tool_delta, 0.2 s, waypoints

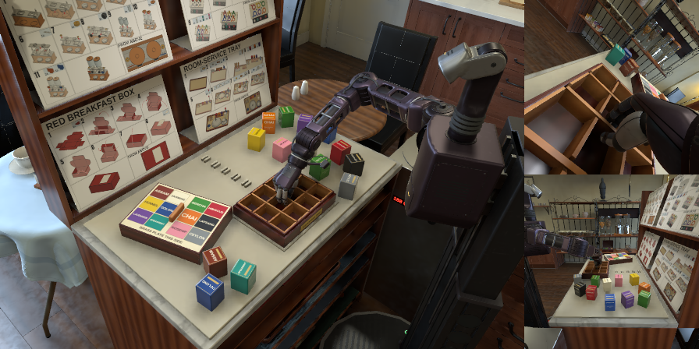R 104 942 1013, -4 100 -1, -65 -3 -76, 7, tips 13 29 104, 21 48 105, 6 48 106, -9 34 47, -18 35 43. Base. Camera 994, 2 64 77, 100 -3 0

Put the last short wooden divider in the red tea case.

R499503472500500500509t500493500i500507500m500507500r500500503l500500503 B500500500
